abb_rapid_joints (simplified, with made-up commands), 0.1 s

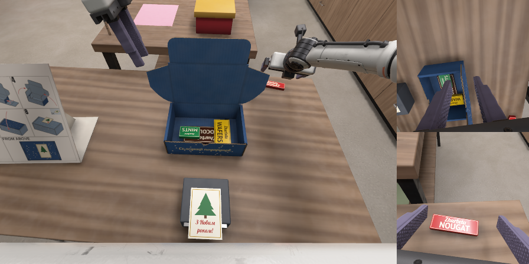R joints 89 26 -123 54 64 -35 -109, 763 -326 81, 66 -19 -72, -27 -96 0, 128. L joints 96 21 -84 45 104 -96 -66, 609 161 249, -6 -26 -96, 100 -4 -4, 40. Torso joints 372. Base. Head 0 55. Camera 143 1 550, 57 0 -82, 0 -100 0
T_ROB_R: MoveAbsJ [89.0,26.4,-123.4,53.7,63.9,-35.4,-108.9], v10, fine, tool0;
T_ROB_R: g_MoveTo 128.0;
T_ROB_L: MoveAbsJ [96.0,20.7,-84.4,45.1,103.6,-95.8,-65.7], v10, fine, tool0;
T_ROB_L: g_MoveTo 40.4;
Set_torso [372.2];
Set_base [0.0,0.0,0.0];
Set_head [0.1,54.9];

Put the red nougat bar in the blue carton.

T_ROB_R: MoveAbsJ [88.9,26.4,-123.6,53.8,62.6,-34.9,-108.2], v20, fine, tool0;
T_ROB_L: MoveAbsJ [96.0,20.7,-84.4,44.9,103.6,-95.9,-65.8], v10, fine, tool0;
Set_base [-0.1,0.0,0.0];
